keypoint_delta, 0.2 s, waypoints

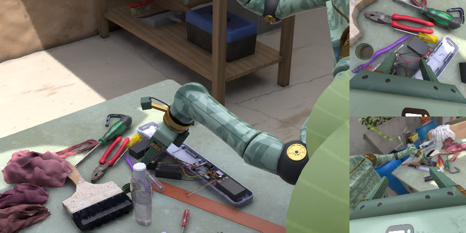R 75 583 1607, -2 16 -99, -97 22 5, 110. L -78 839 1188, -48 85 22, 40 -1 92, 65. Camera 870, -1 53 85, 100 3 0

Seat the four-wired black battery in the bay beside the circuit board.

R500500500 L499501500497500491505499510
